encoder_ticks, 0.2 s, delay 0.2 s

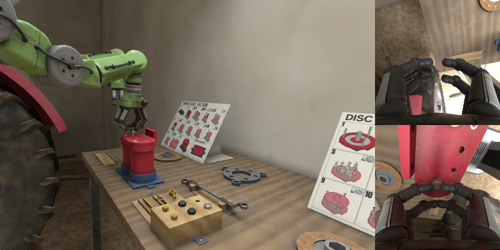R joints -33 6 47 52 141 129 -26, 473 99 964, -4 13 -99, -97 -26 0, 11, tips 19 -14 131, 18 13 131, -18 5 130, -18 -6 130. L joints 30 14 62 30 50 -134 96, 529 458 1032, 0 0 -100, -24 -97 0, 15, tips 19 15 131, 18 -16 131, -18 -15 131, -18 16 131. Torso joints 820. Base. Camera 195 -734 1109, 54 83 -14, 84 -54 2
1671,2119,2582,2643,3655,3518,1747,11,19,-14,131,18,13,131,-18,5,130,-18,-6,130,2391,2211,2748,2386,2615,521,3140,15,19,15,131,18,-16,131,-18,-15,131,-18,16,131,820,0,0,2048

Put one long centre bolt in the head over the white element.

1660,2125,2508,2744,3627,3486,2303,0,19,-11,129,18,6,127,-18,1,127,-18,-2,127,2390,2211,2749,2387,2615,520,3141,15,19,16,131,18,-16,131,-18,-15,131,-18,16,131,820,0,0,2048
